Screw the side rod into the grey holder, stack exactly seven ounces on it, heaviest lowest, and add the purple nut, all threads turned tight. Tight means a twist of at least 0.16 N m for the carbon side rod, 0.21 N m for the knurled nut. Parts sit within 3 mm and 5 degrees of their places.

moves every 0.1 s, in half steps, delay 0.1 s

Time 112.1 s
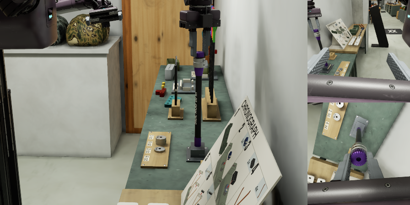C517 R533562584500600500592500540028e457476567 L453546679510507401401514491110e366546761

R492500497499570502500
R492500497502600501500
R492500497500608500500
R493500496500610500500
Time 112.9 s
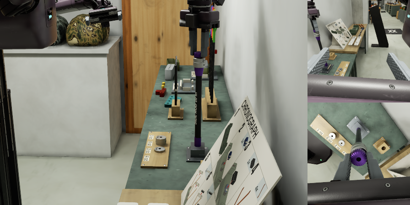C517 R532562584501600500565500424028e459483563 L453546679510507401401514491110e366546761

R496500495500612500500e506506506
R496500495500610500500e505502508
R494500494500610500500e506504506
R495500492500612500500e506506506
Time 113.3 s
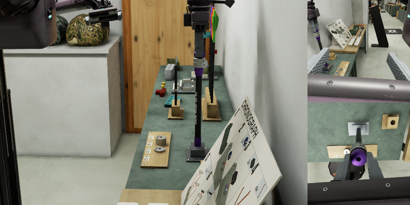C517 R532562584501600500488500401028e459483564 L453546679510507401401514491110e366546761

R495500492500612500500e505502508
R495500492500610500500e504498509
R495500492500610500500e506504506
R494500491500612500500e508508505
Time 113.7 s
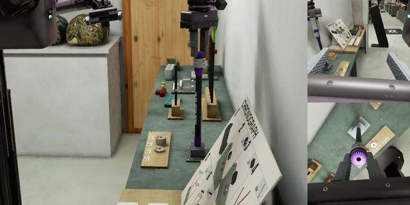C517 R532562584500600500419500441028e459483564 L453546679510507401401514491110e366546761

R494500491500612500500e506504506
R494500491499612502500e505504510
R492500490499612502500e505504508
R492500490499612502500e503502507
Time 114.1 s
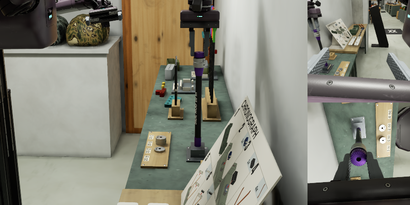C517 R533562584500600500402500521028e460483564 L453546679510507401401514491110e366546761

R492500490499610502500e504502509
R489500491499610502500e505506508
R489500491499612502500e505504508
R489500491499612502500e505504508
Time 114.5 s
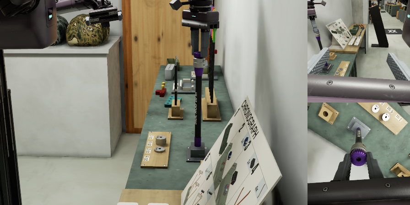C517 R533562584500600500449500586028e460483564 L453546679510507401401514491110e366546761

R488500493499610502500e506506506
R490500494499610502500e510516504
R490500494501610503500e511520502
R490500494501586503500
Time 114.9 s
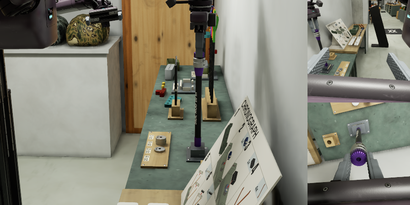C517 R533562584501600500529500596028e460484563 L453546679510507401401514491110e366546761

R489500495499544502500
hold
hold
R495498497500500500500
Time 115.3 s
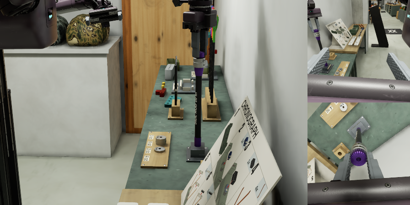C517 R533562584500600500564500577028e460486562 L453546679510507401401514491110e366546761

hold
hold
hold
R497498498
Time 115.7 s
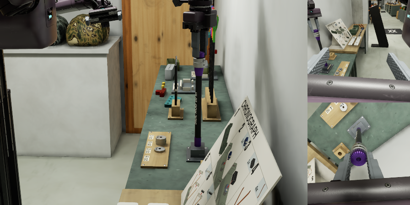C517 R533562584500600500564500577028e461486563 L453546679510507401401514491110e366546761

hold
hold
hold
R497498498500500500510
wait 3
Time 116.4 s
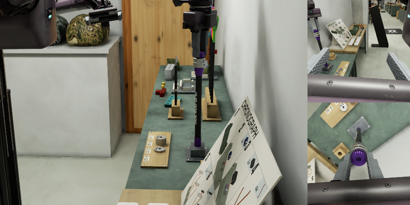C517 R533562584500600500564500577028e461486563 L453546679510507401401514491110e366546761

hold
hold
hold
R494500498500472500500
